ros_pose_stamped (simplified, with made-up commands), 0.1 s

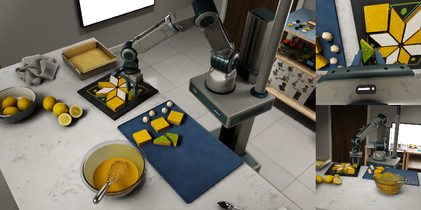R 527 -94 70, 0 0 -100, 29 -96 0, 36. Base. Camera 975 954 1004, -36 -65 -67, -87 49 1
pose: {position: {x: 0.5269, y: -0.0940, z: 0.0697}, orientation: {x: -0.989, y: -0.148, z: -0.001, w: 0.001}}
gripper: {position: 0.0356}
base: {forward: 0.0000, left: 0.0000, turn_left: 0.000}

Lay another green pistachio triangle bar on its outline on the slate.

pose: {position: {x: 0.5269, y: -0.0939, z: 0.0576}, orientation: {x: -0.990, y: -0.144, z: -0.001, w: 0.001}}
gripper: {position: 0.0339}
